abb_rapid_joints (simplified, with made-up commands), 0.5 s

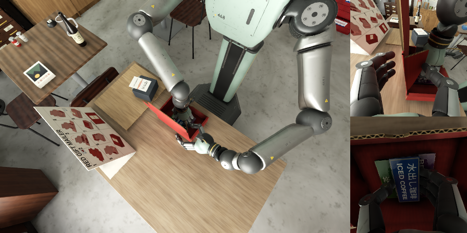R joints 87 6 -112 86 -66 -2 79, 491 15 35, 1 1 -100, -4 100 1, 49, tips 0 -37 144, 23 29 146, 0 29 146, -23 30 146. L joints 46 44 -50 80 -61 33 119, 568 97 163, 1 -94 -35, -100 -2 3, 58, tips 0 39 144, 23 -38 146, 0 -37 146, -23 -38 147. Torso joints 769. Base. Camera 729 229 894, -24 -28 -93, -64 77 -6
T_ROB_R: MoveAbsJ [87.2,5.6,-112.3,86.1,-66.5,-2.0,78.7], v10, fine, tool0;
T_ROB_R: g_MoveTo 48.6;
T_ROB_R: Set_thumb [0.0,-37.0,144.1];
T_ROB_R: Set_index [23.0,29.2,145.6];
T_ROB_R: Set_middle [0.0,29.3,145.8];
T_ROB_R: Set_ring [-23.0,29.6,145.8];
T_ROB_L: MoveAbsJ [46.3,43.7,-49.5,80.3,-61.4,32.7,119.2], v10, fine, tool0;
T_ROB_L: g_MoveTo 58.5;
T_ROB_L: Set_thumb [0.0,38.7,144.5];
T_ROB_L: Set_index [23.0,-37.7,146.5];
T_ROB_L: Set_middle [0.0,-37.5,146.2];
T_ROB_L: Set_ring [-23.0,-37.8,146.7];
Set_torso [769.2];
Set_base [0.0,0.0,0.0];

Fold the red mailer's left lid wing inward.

T_ROB_R: MoveAbsJ [86.5,5.1,-113.0,85.1,-66.2,-2.3,78.3], v10, fine, tool0;
T_ROB_R: g_MoveTo 33.6;
T_ROB_R: Set_thumb [0.0,-4.0,133.5];
T_ROB_R: Set_index [23.0,12.6,141.7];
T_ROB_R: Set_middle [0.0,11.7,141.8];
T_ROB_R: Set_ring [-23.0,12.0,141.7];
T_ROB_L: MoveAbsJ [44.6,50.3,-47.6,82.5,-63.9,37.5,117.1], v150, fine, tool0;
T_ROB_L: g_MoveTo 59.1;
T_ROB_L: Set_thumb [0.0,39.0,144.5];
T_ROB_L: Set_index [23.0,-37.6,146.5];
T_ROB_L: Set_ring [-23.0,-37.2,146.7];
Set_base [0.0,0.1,0.0];
